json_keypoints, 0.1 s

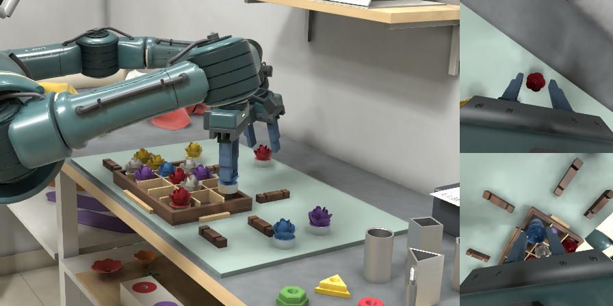R 481 -96 83, 0 0 -100, -70 -72 0, 39. L 682 98 59, 32 13 -94, 39 -92 0, 52. Base. Camera -196 -1237 514, 49 82 -29, 86 -51 2
{"right": {"points": [481.1, -96.1, 202.5, 502.0, -75.0, 82.6, 460.9, -117.2, 82.5]}, "left": {"points": [644.5, 82.2, 171.9, 696.5, 64.9, 59.2, 668.5, 131.1, 59.0]}, "base": [0.0, 0.0, 0.000]}

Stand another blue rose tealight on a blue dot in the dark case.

{"right": {"points": [480.9, -96.1, 182.5, 501.1, -75.9, 62.6, 461.8, -116.3, 62.4]}, "left": {"points": [644.3, 82.3, 162.8, 696.4, 64.9, 50.2, 668.5, 131.1, 50.0]}}
